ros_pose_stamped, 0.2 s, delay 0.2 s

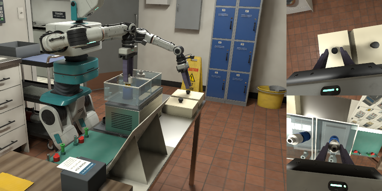R 432 -105 289, 0 0 -100, -2 -100 0, 45. L 635 481 118, 34 -1 -94, -2 -100 0, 50. Base. Camera 1041 -1440 687, -34 88 -32, 93 37 3
right_pose: {position: {x: 0.4318, y: -0.1048, z: 0.2886}, orientation: {x: 1.000, y: -0.008, z: 0.002, w: 0.000}}
right_gripper: {position: 0.0450}
left_pose: {position: {x: 0.6349, y: 0.4805, z: 0.1184}, orientation: {x: 0.985, y: -0.010, z: 0.175, w: 0.002}}
left_gripper: {position: 0.0499}
base: {forward: 0.0000, left: 0.0000, turn_left: 0.000}

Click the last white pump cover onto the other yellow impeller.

right_pose: {position: {x: 0.4318, y: -0.1047, z: 0.2800}, orientation: {x: 1.000, y: -0.007, z: 0.002, w: 0.000}}
right_gripper: {position: 0.0296}
left_pose: {position: {x: 0.6349, y: 0.4805, z: 0.1184}, orientation: {x: 0.984, y: -0.011, z: 0.175, w: 0.001}}
base: {forward: -0.0001, left: 0.0000, turn_left: 0.000}
